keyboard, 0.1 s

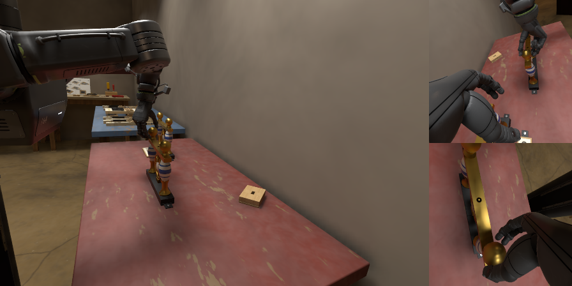R -227 193 818, 23 85 48, -37 53 -76, 43, tips 13 11 105, 20 67 106, 5 67 106, -8 33 56, -18 33 50. L -323 109 1050, -15 96 -25, -85 0 52, 58, tips 12 -4 104, 20 -74 105, 5 -74 105, -8 -34 56, -18 -33 50. Camera 386, 2 27 96, 100 -7 0

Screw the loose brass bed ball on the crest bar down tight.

R> d1 q6
